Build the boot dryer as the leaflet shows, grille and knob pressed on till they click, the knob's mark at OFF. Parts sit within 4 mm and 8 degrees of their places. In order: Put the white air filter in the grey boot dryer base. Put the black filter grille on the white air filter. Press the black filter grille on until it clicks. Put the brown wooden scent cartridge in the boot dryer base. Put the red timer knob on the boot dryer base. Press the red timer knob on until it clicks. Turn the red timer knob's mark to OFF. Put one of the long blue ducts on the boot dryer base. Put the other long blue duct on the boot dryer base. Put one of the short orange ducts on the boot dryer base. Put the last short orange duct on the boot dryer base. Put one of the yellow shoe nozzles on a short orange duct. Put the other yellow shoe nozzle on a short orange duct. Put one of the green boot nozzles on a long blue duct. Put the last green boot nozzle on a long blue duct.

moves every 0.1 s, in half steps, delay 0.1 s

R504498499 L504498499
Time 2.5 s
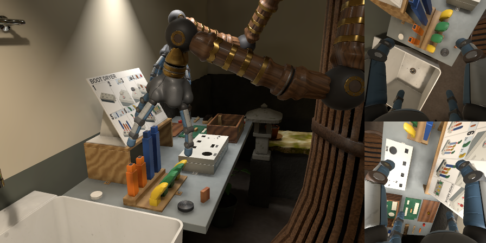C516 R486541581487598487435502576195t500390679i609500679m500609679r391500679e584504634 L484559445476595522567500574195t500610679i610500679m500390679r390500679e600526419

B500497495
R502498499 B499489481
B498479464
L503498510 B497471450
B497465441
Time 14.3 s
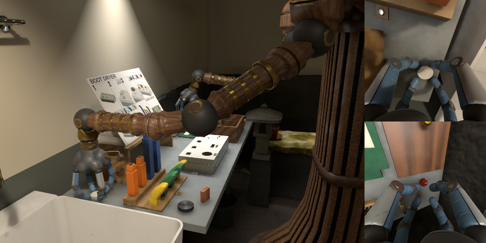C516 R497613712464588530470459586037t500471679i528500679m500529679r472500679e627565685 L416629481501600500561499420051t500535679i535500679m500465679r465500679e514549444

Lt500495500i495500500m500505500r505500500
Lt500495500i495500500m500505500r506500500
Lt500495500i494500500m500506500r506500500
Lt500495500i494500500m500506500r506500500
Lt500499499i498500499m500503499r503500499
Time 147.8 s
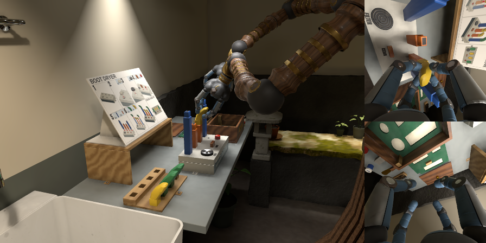C516 R543567654455584531412452502070t500455678i545500679m500544679r455500679e657457674 L522579573448584518420460455032t500527679i526500678m500475678r473501678e564538458

Lt500497499i496501499m499504499r504499499
Lt500501500i501500500m500499500r499500500
Lt500501500i501500500m500499500r499500500
Lt500502499i502500499m500498499r498500499
Lt500502499i502501499m500498499r498500499
Lt500506500i506501500m500493500r494500500
Lt500506500i507500500r494499500
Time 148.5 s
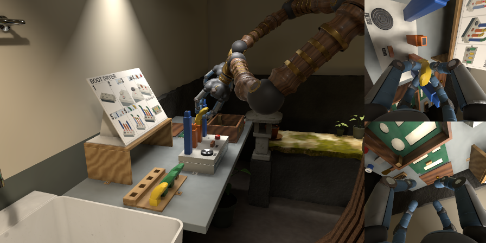C516 R543567654455584531412452502070t500455678i545500679m500544679r455500679e657457674 L522579573448584518420460455037t500529679i528500678m500473678r471501678e564538458

Li505500501m500494501r496499501
Lt500501500
L505496497
L515478493
L526460488
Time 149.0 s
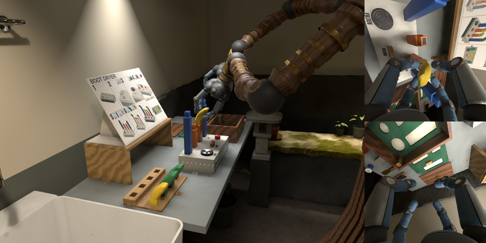C516 R543567654455584531412452502070t500455678i545500679m500545679r455500679e657457674 L523578573448584518420460455050t500535679i535500679m500466679r466500679e564538458

L530448480
L530446469t500499499i498500499m500502499r502500499
L522448445t500499500i499500500m500501500r501500500
L513454420
L498474404
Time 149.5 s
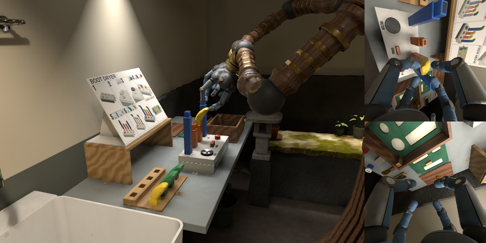C516 R543567655455584531412452502070t500455678i545500679m500544679r455500679e657457674 L530565566448583518420460455048t500534678i534500679m500466679r467500679e564538453

L486498397
L474514398
L469522401500500500500
L468528402
L467530405498498501500
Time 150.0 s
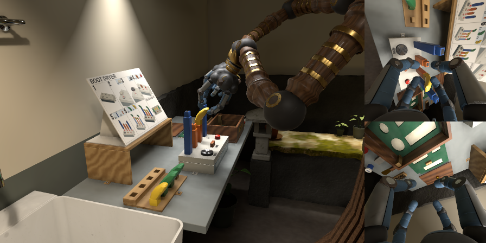C516 R543567654455584531412452501070t500455678i545500679m500545679r455500679e657457674 L525565540448583519420460455048t500534679i534500679m500466679r467500679e571543429

L467528405
L466528403500500500500
L466530403
L467530405
L467528405500498500500
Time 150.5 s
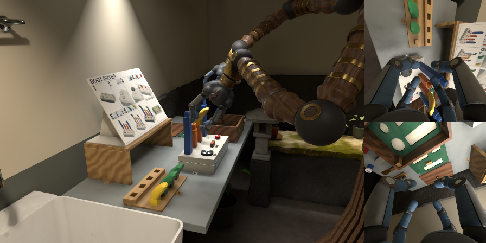C516 R543567654455584531412452502070t500455678i545500679m500545679r455500679e657457674 L515573513447583519421460454048t500534679i534500679m500466679r467500679e583544404

L467528405
L465530406
L466532407500500500500
L462534408
L461538411
